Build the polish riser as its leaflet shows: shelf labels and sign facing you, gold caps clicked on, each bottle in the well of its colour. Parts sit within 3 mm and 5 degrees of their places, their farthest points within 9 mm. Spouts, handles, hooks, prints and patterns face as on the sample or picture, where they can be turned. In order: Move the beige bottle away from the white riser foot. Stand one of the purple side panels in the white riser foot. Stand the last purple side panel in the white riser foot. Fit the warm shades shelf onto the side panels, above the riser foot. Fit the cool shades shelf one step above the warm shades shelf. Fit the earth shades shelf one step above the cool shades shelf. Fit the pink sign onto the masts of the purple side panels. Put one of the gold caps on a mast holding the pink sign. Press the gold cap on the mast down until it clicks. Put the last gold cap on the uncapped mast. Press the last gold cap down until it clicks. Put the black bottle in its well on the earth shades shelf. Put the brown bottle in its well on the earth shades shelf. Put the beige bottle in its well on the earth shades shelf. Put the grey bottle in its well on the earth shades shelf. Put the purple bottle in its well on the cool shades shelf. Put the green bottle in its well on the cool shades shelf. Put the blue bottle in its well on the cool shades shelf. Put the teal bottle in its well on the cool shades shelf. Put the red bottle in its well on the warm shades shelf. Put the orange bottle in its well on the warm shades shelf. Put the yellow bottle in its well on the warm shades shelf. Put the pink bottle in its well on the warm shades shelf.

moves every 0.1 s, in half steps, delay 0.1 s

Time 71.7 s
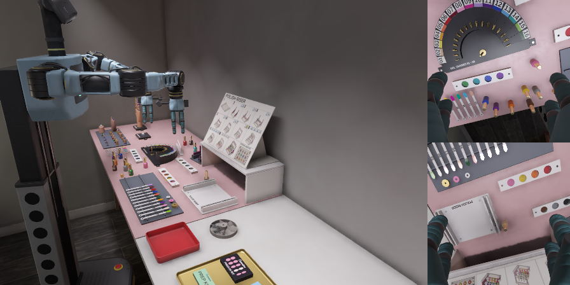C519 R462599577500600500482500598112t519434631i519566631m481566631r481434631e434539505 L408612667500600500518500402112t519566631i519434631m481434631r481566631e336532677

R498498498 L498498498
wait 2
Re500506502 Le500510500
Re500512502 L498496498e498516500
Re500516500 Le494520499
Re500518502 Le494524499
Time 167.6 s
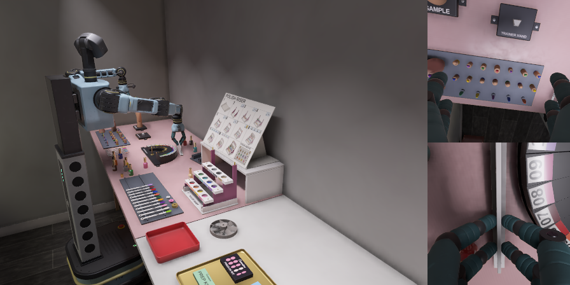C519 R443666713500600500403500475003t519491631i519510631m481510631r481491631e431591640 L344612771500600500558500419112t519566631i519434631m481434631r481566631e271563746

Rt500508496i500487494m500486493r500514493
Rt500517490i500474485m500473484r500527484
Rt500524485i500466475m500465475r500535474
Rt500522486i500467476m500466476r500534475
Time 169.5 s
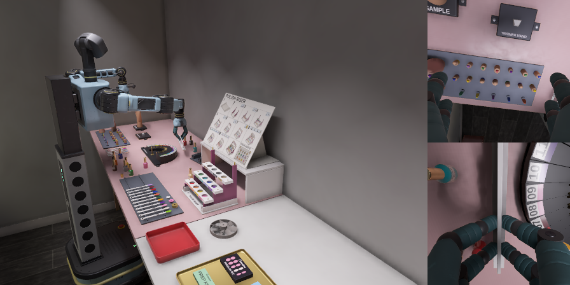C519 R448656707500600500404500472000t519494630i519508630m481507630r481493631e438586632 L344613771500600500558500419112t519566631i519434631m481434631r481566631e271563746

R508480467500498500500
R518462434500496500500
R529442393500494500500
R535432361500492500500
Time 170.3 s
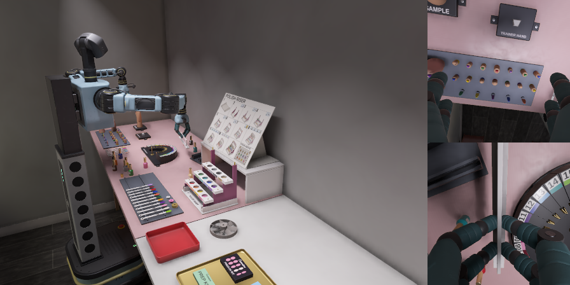C519 R455642677501600501406501467000t519494630i519508630m481507630r481493631e449579604 L344612771500600500558500419112t519566631i519434631m481434631r481566631e271563746

R532448321498496502500
R536448321498494502500
R544450322
R549452325498494502500
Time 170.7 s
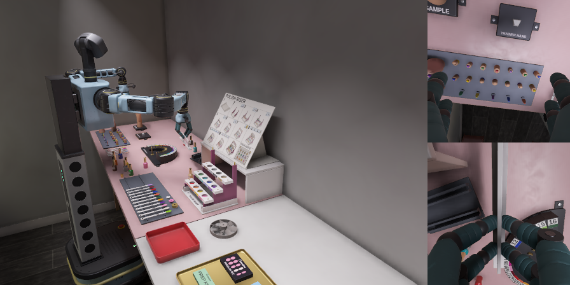C519 R461633648500600501406501465000t519494630i519508630m481507630r481493631e447575576 L344612771500600500558500419112t519566631i519434631m481434631r481566631e271563746

R557452328498494502500
R565452331
R574450334498494500500
R582452337498494500500
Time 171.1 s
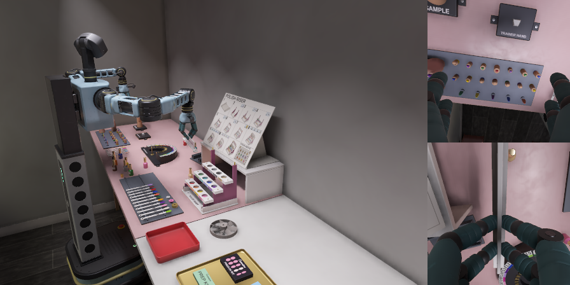C519 R470625621500600501408500462000t519494630i519508630m481507630r481493631e436573555 L344612771500600500558500419112t519566631i519434631m481434631r481566631e271564746

R590452340498492500500
R596454342498492500500
R599458345498492500500
R601460347498492500500t500520488i500467476r500533475
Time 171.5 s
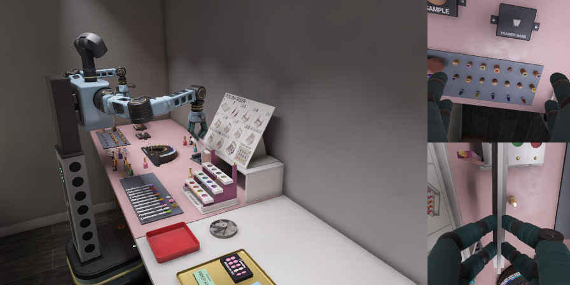C519 R485618596499600501409500458000t519494630i519508630m481507630r481493631e428573546 L344612771500600500558500419112t519566631i519434631m481434631r481566631e272564746

R599468349
R594476356498494498500
R575490380
R553498410496496498500
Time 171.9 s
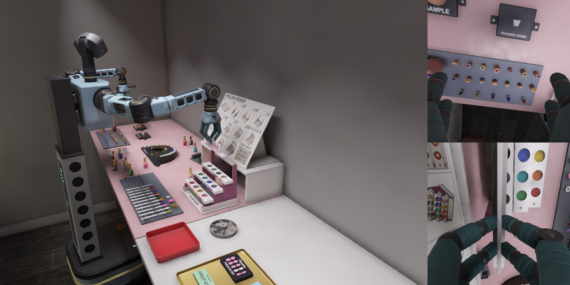C519 R501613573499600501411499455000t519494630i519508630m481507630r481493631e430572547 L344612771500600500558500419112t519566631i519434631m481434631r481566631e272564746

R529502445
hold
hold
hold
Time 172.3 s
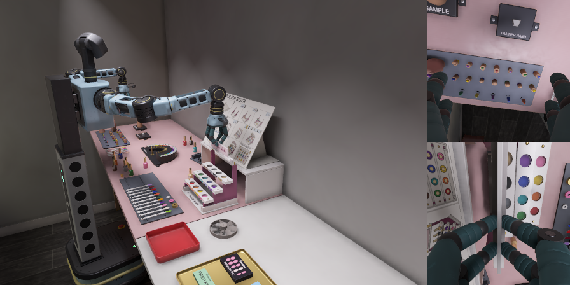C519 R506614564499600500411499454000t519494630i519508630m481507630r481493631e432572550 L344612771500600500558500419112t519566631i519434631m481434631r481566631e272564746

hold
hold
hold
R498498502
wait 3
R507502507500498498500
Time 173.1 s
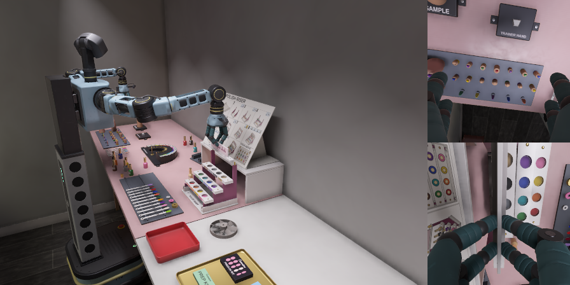C519 R506614564499600500411499454000t519494630i519508630m481507630r481493630e432572550 L344612771500600500558500419112t519566631i519434631m481434631r481566631e272564746

R517504512
R520506515500496498500
R519506512
R511508507
